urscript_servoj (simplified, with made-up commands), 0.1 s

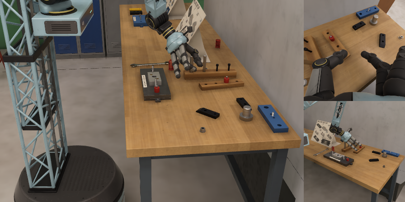R joints 33 54 37 133 39 -63 58, 676 -92 129, 64 -37 -68, -47 -88 3, 40, tips 0 -33 176, 30 124 157, 0 30 178, -30 123 159. Torso joints 678. Base. Camera 517 -1674 775, -2 88 -47, 100 2 -1
servoj([0.5675, 0.9495, 0.6403, 2.3238, 0.6752, -1.1042, 1.0080])
rq_move(189)
set_thumb([0.000, -0.033, 0.176])
set_index([0.030, 0.124, 0.157])
set_middle([0.000, 0.030, 0.178])
set_ring([-0.030, 0.123, 0.159])
set_torso([0.678])
set_base([0.000, 0.000, 0.0000])

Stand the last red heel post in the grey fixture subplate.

servoj([0.5721, 0.9695, 0.6286, 2.2370, 0.5410, -0.9873, 0.9255])
rq_move(188)
set_thumb([0.000, -0.032, 0.176])
set_index([0.030, 0.124, 0.158])
set_ring([-0.030, 0.124, 0.158])
set_base([0.000, 0.000, -0.0001])
